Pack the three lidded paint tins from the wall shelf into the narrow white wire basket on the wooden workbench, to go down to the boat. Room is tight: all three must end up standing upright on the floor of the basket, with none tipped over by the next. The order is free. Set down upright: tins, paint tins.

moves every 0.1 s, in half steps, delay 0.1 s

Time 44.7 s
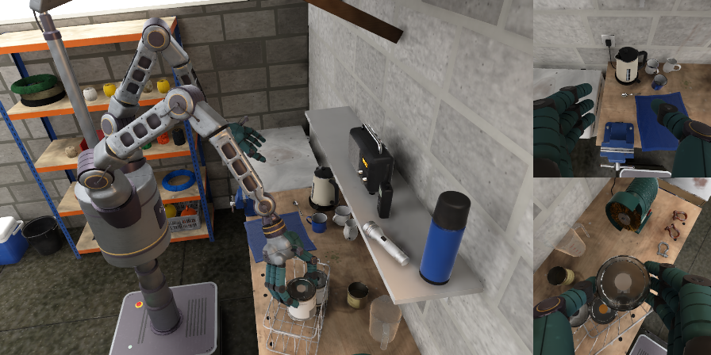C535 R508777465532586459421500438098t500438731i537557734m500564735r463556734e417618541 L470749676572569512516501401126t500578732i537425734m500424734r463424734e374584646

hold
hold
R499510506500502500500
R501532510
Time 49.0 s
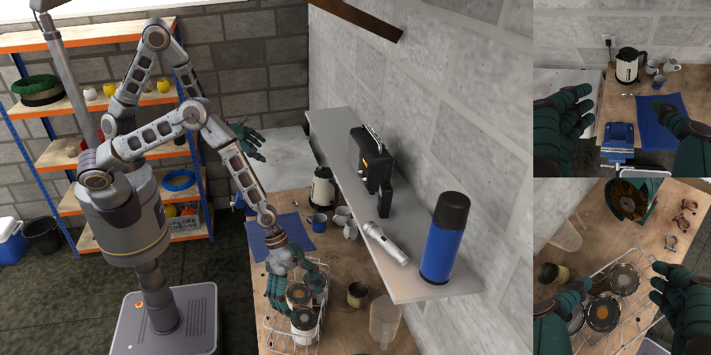C535 R509791468532586460421500439128t500419732i537575734m500575735r463576734e424630547 L470749677572569512516501401126t500578732i537425734m500424734r463424734e374584646

R462432547t500502500
R467446539
R476462530
R485480515
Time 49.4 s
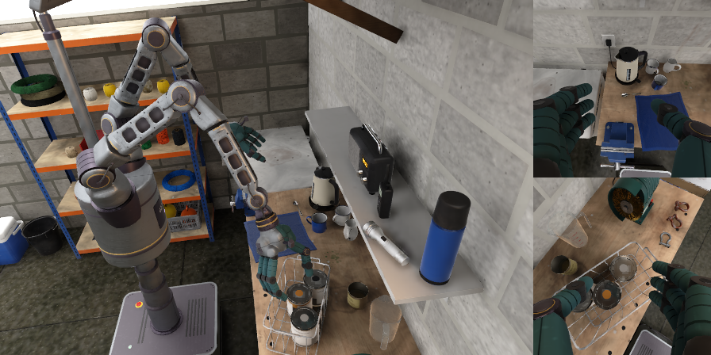C535 R502778478532586460421501439126t500421732i537575734m500575735r463576734e416617555 L470749677572568512516501401126t500578732i537425734m500424734r463424734e374584646

hold
hold
hold
hold
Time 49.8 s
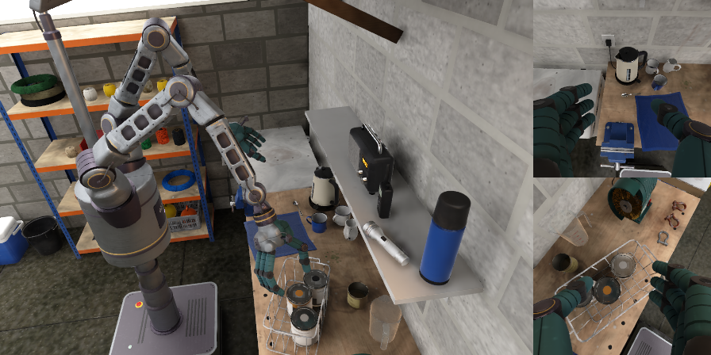C535 R500776480531586459421500439126t500421732i537575734m500575735r463576734e415615558 L470749677572568512516501401126t500578732i537425734m500424734r463424734e374584646

hold
hold
R496496500
hold
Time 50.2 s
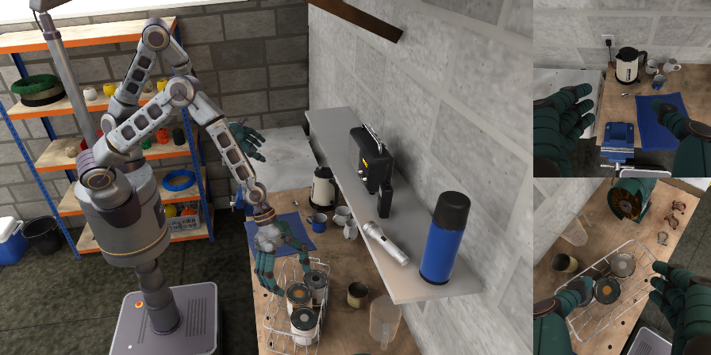C535 R500776480531586459420500439126t500421732i537575734m500575735r463576734e415615557 L470749677572568512516501401126t500578732i537425734m500424734r463424734e374584646

R496496500
hold
hold
hold
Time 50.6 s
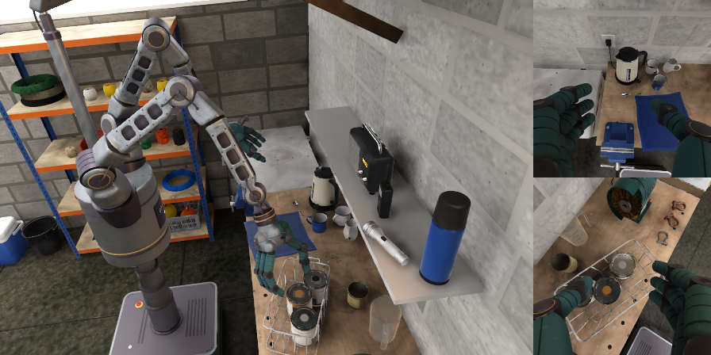C535 R500776479531586459420500439126t500421732i537575734m500575735r463576734e415615557 L470749677572568512516501401126t500578732i537425734m500424734r463424734e374584646

hold
hold
hold
hold
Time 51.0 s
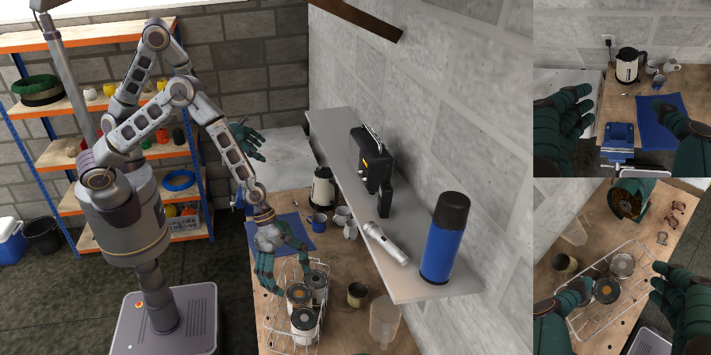C535 R500776479531586459420500439126t500421732i537575734m500575735r463576734e415615557 L470749677572568512516501401126t500578732i537425734m500424734r463424734e374584646

done
